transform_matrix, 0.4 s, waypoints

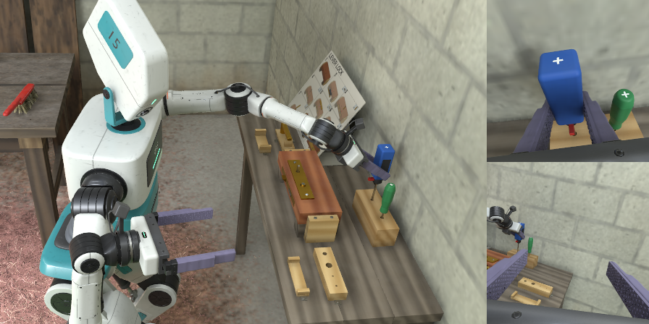R 353 -388 1181, 91 41 -7, 41 -91 6, 128. L 809 140 1005, 80 18 -57, 23 -97 1, 42. Base. Camera 399 -1190 1944, -1 81 -58, 100 6 7
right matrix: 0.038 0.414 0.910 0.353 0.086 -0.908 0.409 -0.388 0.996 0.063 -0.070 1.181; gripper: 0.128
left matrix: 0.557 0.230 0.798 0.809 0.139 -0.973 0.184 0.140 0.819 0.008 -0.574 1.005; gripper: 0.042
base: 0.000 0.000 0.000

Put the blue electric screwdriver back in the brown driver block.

right matrix: 0.037 0.414 0.910 0.353 0.086 -0.908 0.409 -0.388 0.996 0.064 -0.069 1.181
left matrix: 0.556 0.231 0.798 0.807 0.138 -0.973 0.185 0.140 0.820 0.007 -0.573 0.967; gripper: 0.001
base: 0.000 0.000 -0.001
